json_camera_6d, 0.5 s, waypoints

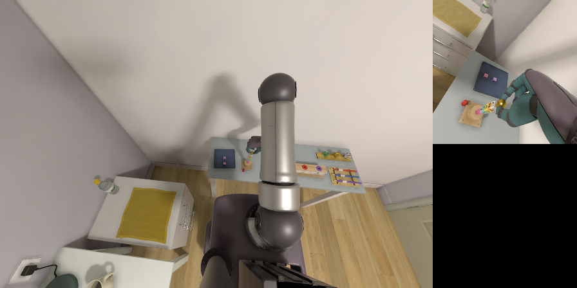R 209 49 915, 0 52 86, -97 -22 14, 5, tips 15 32 124, 15 61 125, 6 44 67, -10 41 59, -21 40 53. Base. Head 5 59. Camera 997, 0 -52 -85
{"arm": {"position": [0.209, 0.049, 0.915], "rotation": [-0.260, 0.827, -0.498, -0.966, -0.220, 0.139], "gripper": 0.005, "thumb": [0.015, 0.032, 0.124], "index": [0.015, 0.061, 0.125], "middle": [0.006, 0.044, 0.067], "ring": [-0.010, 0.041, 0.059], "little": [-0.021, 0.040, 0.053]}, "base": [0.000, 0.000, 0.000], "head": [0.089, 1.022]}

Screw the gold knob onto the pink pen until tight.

{"arm": {"position": [0.211, 0.050, 0.914], "rotation": [-0.991, 0.115, -0.068, -0.133, -0.845, 0.518], "gripper": 0.000, "thumb": [0.017, 0.052, 0.117], "index": [0.018, 0.043, 0.119], "middle": [0.006, 0.045, 0.063], "ring": [-0.010, 0.042, 0.057], "little": [-0.021, 0.041, 0.051]}, "base": [0.000, 0.000, 0.000], "head": [0.089, 1.022]}
